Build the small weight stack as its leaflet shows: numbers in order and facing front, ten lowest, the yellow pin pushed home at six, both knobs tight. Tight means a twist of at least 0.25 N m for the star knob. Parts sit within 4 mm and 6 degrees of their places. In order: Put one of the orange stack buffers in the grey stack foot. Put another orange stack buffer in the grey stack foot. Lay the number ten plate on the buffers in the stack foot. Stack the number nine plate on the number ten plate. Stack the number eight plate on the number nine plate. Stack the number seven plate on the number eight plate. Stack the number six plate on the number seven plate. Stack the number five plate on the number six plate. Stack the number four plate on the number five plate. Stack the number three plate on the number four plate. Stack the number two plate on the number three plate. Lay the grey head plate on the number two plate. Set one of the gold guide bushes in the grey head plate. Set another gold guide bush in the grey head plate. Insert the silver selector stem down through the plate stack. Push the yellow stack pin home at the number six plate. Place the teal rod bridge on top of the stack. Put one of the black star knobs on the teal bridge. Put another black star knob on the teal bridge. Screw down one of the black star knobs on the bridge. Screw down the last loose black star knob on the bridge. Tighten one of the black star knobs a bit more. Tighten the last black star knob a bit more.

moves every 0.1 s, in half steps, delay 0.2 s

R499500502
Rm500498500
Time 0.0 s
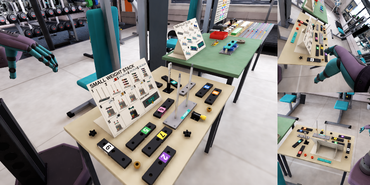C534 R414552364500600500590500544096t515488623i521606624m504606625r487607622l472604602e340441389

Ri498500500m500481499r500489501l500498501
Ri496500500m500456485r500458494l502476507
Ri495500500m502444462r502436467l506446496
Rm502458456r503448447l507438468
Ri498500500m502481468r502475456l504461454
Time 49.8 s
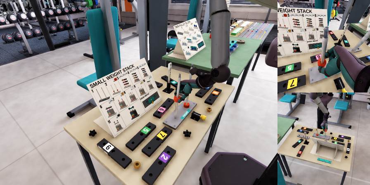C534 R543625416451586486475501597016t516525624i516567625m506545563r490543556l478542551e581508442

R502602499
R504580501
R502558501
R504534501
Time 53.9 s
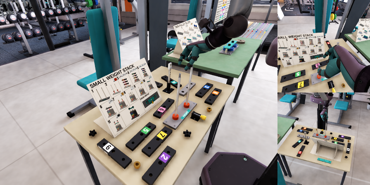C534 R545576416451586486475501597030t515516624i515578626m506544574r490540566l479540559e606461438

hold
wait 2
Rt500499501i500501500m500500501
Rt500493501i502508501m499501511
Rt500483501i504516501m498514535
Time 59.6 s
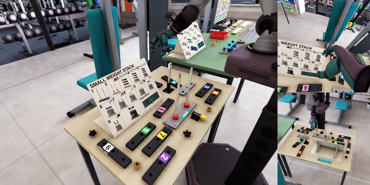C534 R520577468472593474433501574064t515508624i524586625m506588625r490540566l479540559e611463459

R488514636521426491500
R492538623521426491500
R495572598522428496500
R495600576521428498500
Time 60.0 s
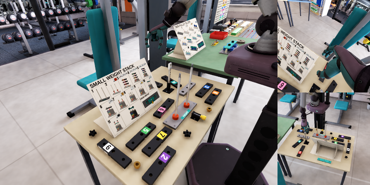C534 R517578492489597477408499539062t515509624i524585625m506586625r490540566l479540559e604470466

R496624557522428502500
R498636545522426504500
R497644541521426506500
R497646541523426509500e469646572
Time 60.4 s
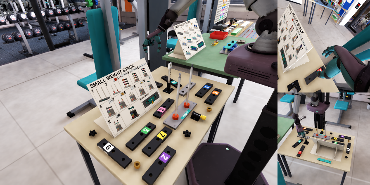C534 R516595506499599487400499497062t515508624i524585625m506585625r490540566l479540559e600489484

R499646539522426510500
R499644539520428512500
R500634535517432513500
R501620534513440512500
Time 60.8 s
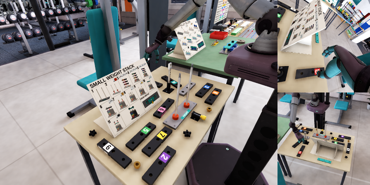C534 R515620514498600499411498454062t515508624i524585625m506585625r490540566l479540559e595514496

R503592526511454512500
R503564518508468509500
R504534509505482505500
R501514502
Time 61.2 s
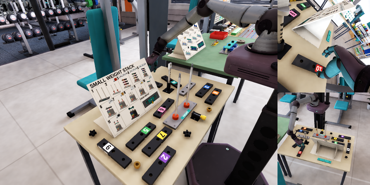C534 R515640519490599505432497427062t515508624i524585625m506585625r490540566l479540559e591535498

hold
hold
hold
hold
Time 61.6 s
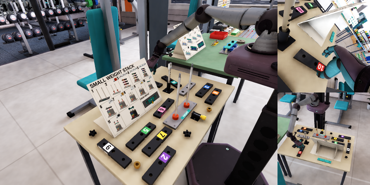C534 R515643520488599505436497423062t515508624i524585625m506585625r490540566l479540559e591538498

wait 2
R502508499t500503500i500497500m500496500
R501520498t500509500i500496500
R501540496t500503500i500497500m500497500
R501554496t501511499i500494500m500495499r500500499
R501558496t500498500i500499500m499500500r500500501
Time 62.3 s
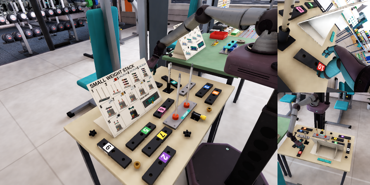C534 R515645520488599505436497423054t515513624i524582625m506582625r490540566l479540559e590541498

R501552498500500500500i500501500m500501500
R502536501r500500501
R502522501
R502510499
